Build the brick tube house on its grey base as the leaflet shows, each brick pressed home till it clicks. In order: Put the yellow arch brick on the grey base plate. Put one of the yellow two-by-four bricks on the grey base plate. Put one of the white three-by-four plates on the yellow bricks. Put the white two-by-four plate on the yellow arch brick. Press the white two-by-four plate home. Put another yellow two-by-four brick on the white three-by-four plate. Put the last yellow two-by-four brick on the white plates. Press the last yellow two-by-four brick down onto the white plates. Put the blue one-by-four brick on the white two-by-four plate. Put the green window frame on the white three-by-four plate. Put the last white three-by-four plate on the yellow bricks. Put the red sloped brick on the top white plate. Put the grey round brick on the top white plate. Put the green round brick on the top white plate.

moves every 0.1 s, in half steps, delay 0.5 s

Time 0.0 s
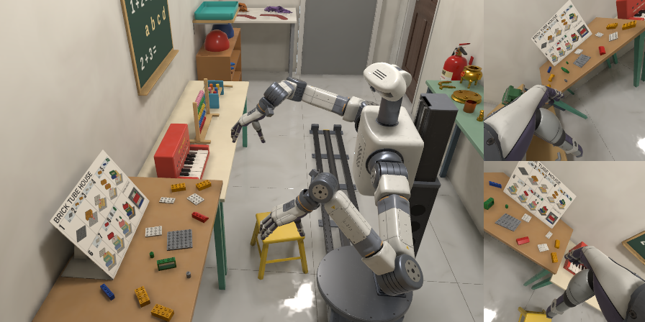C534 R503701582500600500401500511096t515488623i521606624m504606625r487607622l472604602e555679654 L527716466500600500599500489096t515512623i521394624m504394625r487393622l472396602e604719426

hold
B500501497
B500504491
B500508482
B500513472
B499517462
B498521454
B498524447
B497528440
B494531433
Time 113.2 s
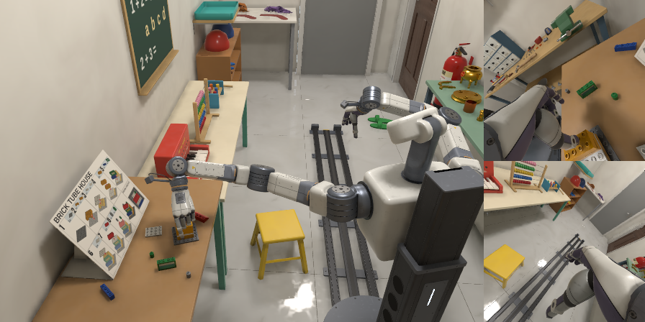C534 R615712620500600500482500598096t515488623i521606624m504606625r487607622l472604602e699690590 L439745505501600495478505597049t515497624i515409625m506457574r490460566l478461559e513720544

hold
hold
L500504500
L500508500
L500510500
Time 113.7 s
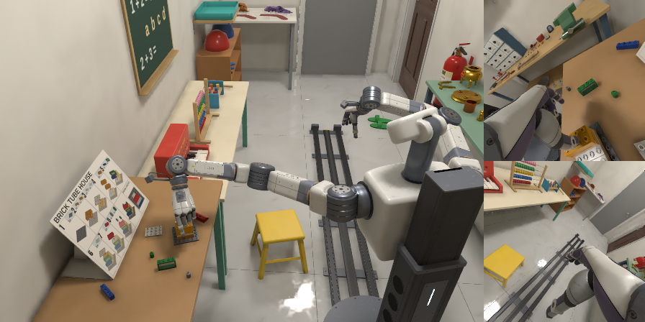C534 R615712620500600500482500598096t515488623i521606624m504606625r487607622l472604602e699690590 L440746507501600495476505597050t515498624i515409625m506457574r490460566l478461559e513719544

L500512500
L500514500
L501516501
L500522503
L497526503t500499501
L499524501t499497501
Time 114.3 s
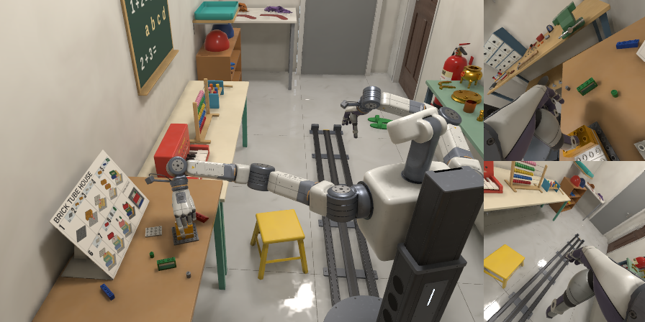C534 R615712620500600500482500598096t515488623i521606624m504606625r487607622l472604602e699690590 L440747507501600495476506597050t515498624i515409625m506457574r490460566l478461559e514720544

Lt500496501
Lt500494501
hold
Lt500492501
hold
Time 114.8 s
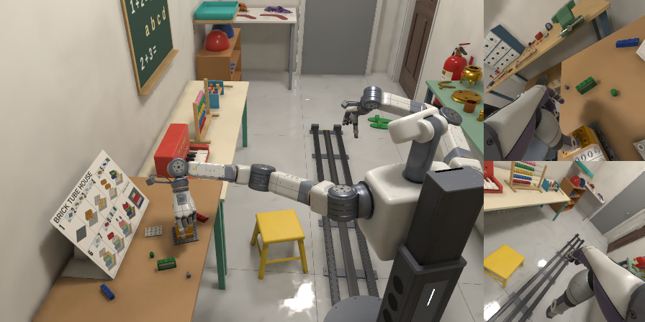C534 R615712620500600500482500598096t515488623i521606624m504606625r487607622l472604602e699690590 L440749506500600496476504597053t515501624i515409625m506457574r490460566l478461559e514721544

Lt500491501
hold
Lt499490501
L497514503t499490501
L497508503t499489501
L497502503
L500496500t500490501
L501488499
L501484499t500497500
L510486496t500505499e507490510
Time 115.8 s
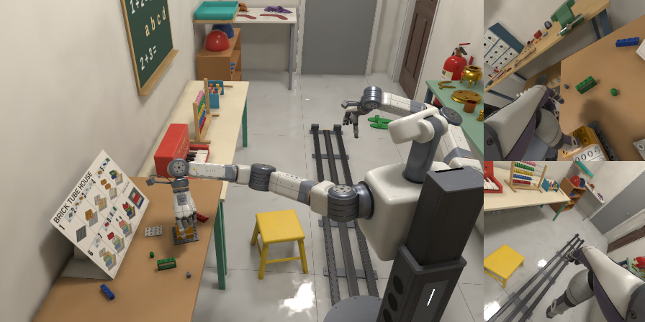C534 R615712620500600500482500598096t515488623i521606624m504606625r487607622l472604602e699690590 L440749507500600498476502597052t515500624i515409625m506457574r490460566l478461559e514721544

L518494490t500507499e512490517
L521500490e517494520
L520502491t500503500e517498517
L511506494t500502500e511498511
L504510499e503504503
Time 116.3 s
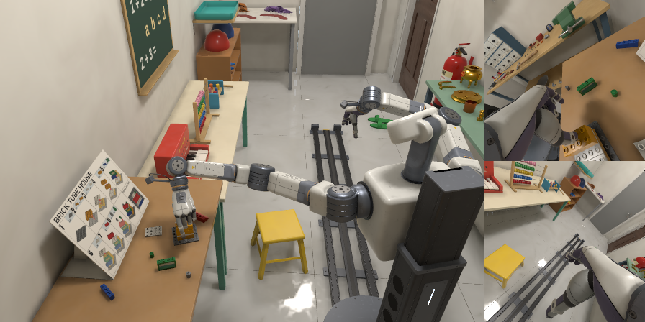C534 R615712620500600500482500598096t515488623i521606624m504606625r487607622l472604602e699690590 L440746507501600495476505597042t515490625i515409625m506457574r490460566l478461559e514720544

L500512500e500504500
L499512501e499506499
L500514500
L500518500
L500520500
